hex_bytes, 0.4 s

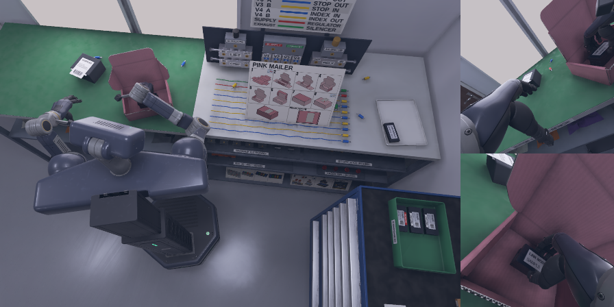R -443 1239 815, 0 100 0, -25 0 97, 40, tips 15 21 124, 21 76 125, 5 76 125, -12 76 122, -28 73 109. L -722 1151 683, 3 96 26, -7 26 -96, 96, tips 14 12 123, 21 -106 124, 4 -106 125, -12 -107 122, -28 -103 103. Base. Camera 2140, -1 92 38, 100 1 0

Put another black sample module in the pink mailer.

800800800800800800B607EC6A685C8068CD8257FD87082180482F80580080E800800800800800800800000800800800800800800800800800800800800800800800800800800
